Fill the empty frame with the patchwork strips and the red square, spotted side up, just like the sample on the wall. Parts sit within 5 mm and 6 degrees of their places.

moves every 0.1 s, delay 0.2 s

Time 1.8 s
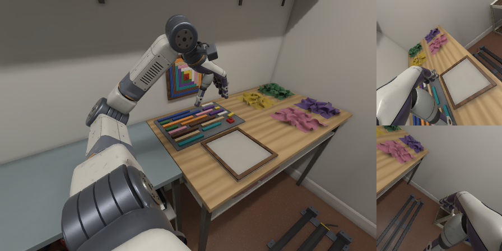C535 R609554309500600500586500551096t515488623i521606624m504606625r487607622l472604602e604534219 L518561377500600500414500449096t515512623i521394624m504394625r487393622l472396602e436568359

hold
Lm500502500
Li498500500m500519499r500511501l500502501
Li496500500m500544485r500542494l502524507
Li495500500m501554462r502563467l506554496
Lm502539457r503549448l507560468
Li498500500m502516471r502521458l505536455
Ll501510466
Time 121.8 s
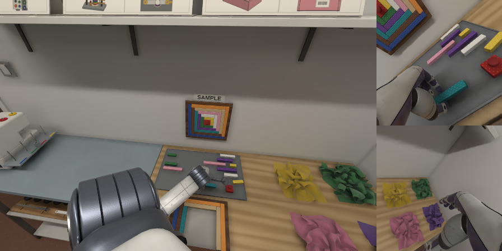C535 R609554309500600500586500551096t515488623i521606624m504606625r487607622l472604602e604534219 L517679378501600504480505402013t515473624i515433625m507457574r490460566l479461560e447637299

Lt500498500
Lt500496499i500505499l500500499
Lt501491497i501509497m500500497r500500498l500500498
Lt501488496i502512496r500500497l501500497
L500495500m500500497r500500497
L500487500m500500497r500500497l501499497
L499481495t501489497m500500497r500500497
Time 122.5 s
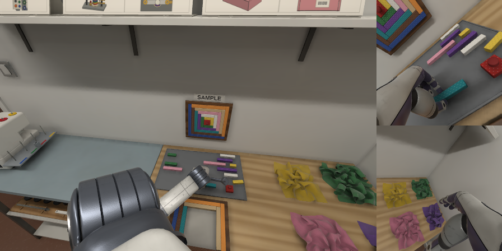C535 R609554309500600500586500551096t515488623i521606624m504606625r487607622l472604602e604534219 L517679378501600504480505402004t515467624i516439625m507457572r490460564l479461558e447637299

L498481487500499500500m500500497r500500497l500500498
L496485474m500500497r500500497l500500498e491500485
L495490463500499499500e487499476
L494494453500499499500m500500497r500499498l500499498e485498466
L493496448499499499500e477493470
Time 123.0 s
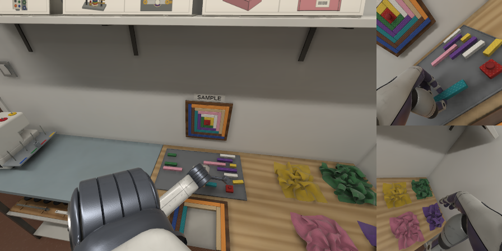C535 R609554309500600500586500551096t515488623i521606624m504606625r487607622l472604602e604534219 L516671373501600505481505402004t515467624i516439625m507457567r491460559l479460554e445637296

L492498445499499499500e471488476
L491500445m500499498r499499499l500499499e468485481
L492502444500499499500e472485478
L492502444499499499500e474484480
L493503448499498499500m500499500r500499499e479485480
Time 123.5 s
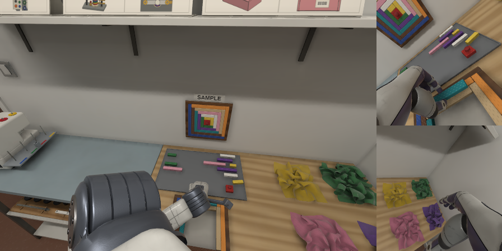C535 R609554309500600500586500551096t515488623i521606624m504606625r487607622l472604602e604534219 L512669346503600505483505402004t515467624i516439625m507456564r490459557l479459552e432633282

L494504454e481485487
L495506463e485488491
L496509475499500499500e490492492
L498507487e496497492
L499504494e499499496
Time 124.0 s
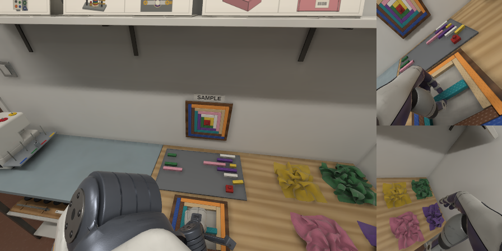C535 R609554309500600500586500551096t515488623i521606624m504606625r487607622l472604602e604534219 L509671321505600505485505401005t515467624i516439625m507455563r490458556l478458551e421625274

hold
hold
hold
L500501501500499500500
L499502501
L499503501500499500500
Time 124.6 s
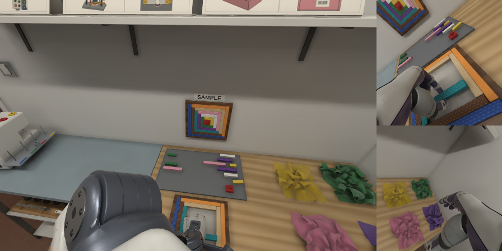C535 R609554309500600500586500551096t515488623i521606624m504606625r487607622l472604602e604534219 L508672318505600504486504401005t515467624i516439625m507455563r490458556l478458551e420624272

L500505500
L500505500
L500503500
L499503500
L500504500500500501500e500501506
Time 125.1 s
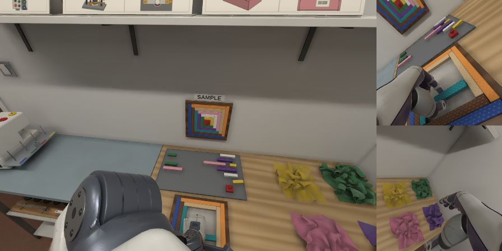C535 R609554309500600500586500551096t515488623i521606624m504606625r487607622l472604602e604534219 L508674318505600504487504401005t515467624i516439625m507455563r490458556l478458551e420624271

L500505500500500502500e502502510
L501506500500500503500e503503508
L501506500500500503500
L500505500
L500503500501500501500
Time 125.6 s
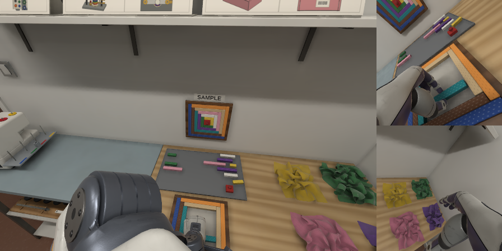C535 R609554309500600500586500551096t515488623i521606624m504606625r487607622l472604602e604534219 L508677318502600504487504401005t515467624i516439625m507455563r490458556l478458551e421625274

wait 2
Lt501492498i501508498r500499500
Lt500498499i500502499r500499500
Lt500501500i500499500r500501500
Lt500503500i500497500r500501500
Lt500503500i500497500
hold
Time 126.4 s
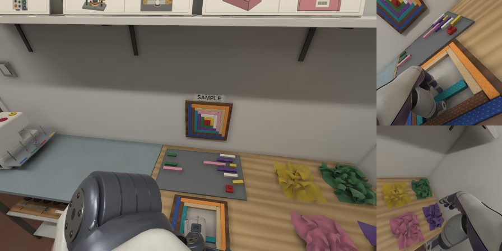C535 R609554309500600500586500551096t515488623i521606624m504606625r487607622l472604602e604534219 L508678318501600505487505401008t515469624i516438625m507455563r490458556l478458551e422625274

Lt500502500i500498500m500501504r500501502l500501502
Lm500502507r500501506l500501503
L500500500498500500500i499499500m499502507l501503504
L500499502491500501500t500501500i499499500m499500506l501501505
L500498503485501502500m500500504r500500502
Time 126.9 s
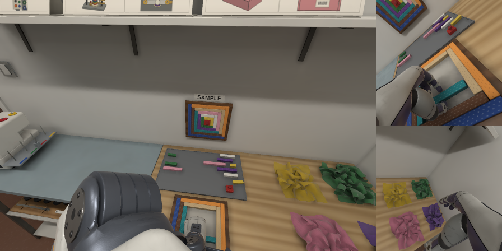C535 R609554309500600500586500551096t515488623i521606624m504606625r487607622l472604602e604534219 L508678318501600505487505401011t515472624i516434625m507457568r490460560l478460554e422625274

L501497504482501503500m500500502r500500502l500500503
L500498503481501503500m500500502r500500502
L501497503481501503500r500500502
L500498500483501503500r500500502l500500501
L499498493490501502500
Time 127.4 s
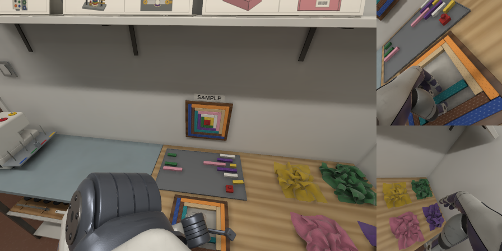C535 R609554309500600500586500551096t515488623i521606624m504606625r487607622l472604602e604534219 L508677318497597477486477404012t515472624i515433625m506457573r490460564l479461559e425628280

L498499487
L498500485
L498500487
hold
L500500498
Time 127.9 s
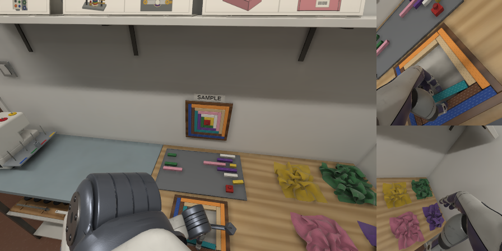C535 R609554309500600500586500551096t515488623i521606624m504606625r487607622l472604602e604534219 L507676313494594465486465407013t515472624i515433625m506457574r490460566l479461560e427629282

hold
hold
L501500503e499500506
L501500507
L501497507
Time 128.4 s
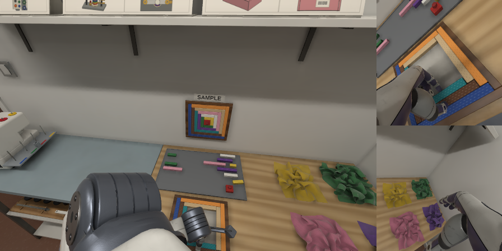C535 R609554309500600500586500551096t515488623i521606624m504606625r487607622l472604602e604534219 L507676312494594465486465407013t515472624i515433625m506457574r490460566l479461560e426629280

L500493504
L500487501
L500483501
L502486507501500499500
L504491515502500499500
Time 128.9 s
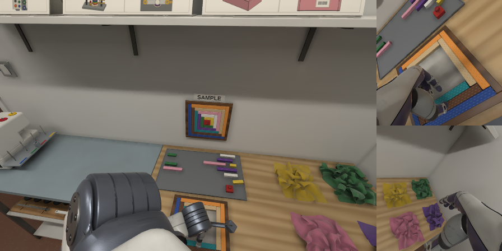C535 R609554309500600500586500551096t515488623i521606624m504606625r487607622l472604602e604534219 L507673314494594465486465407013t515472624i515433625m506457574r490460566l479461560e427629283

L508496526504500500500
L510498536505500500500
L513498544505500499500
L514499548505500499500
L515499550506500499500
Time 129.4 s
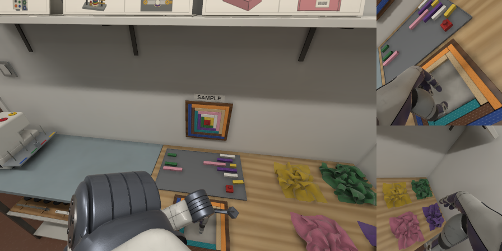C535 R609554309500600500586500551096t515488623i521606624m504606625r487607622l472604602e604534219 L511669327495596471485470406013t515472624i515433625m506457574r490460566l479461560e431632289

L514499551506500499500e516502531
L514499551506500499500e516500531
L514500551506500499500e517499529
L515500550506499499500e518498526
L515499550506499499500
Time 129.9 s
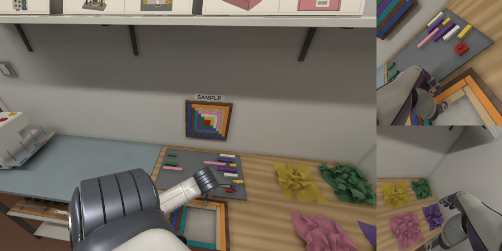C535 R609554309500600500586500551096t515488623i521606624m504606625r487607622l472604602e604534219 L519669353497598480485480403013t515472624i515433625m506457574r490460566l479461560e440633304

L514499550506500499500
L514500550506500499500
L514501550506500499500
L515501550506500498500
L515502550506500498500
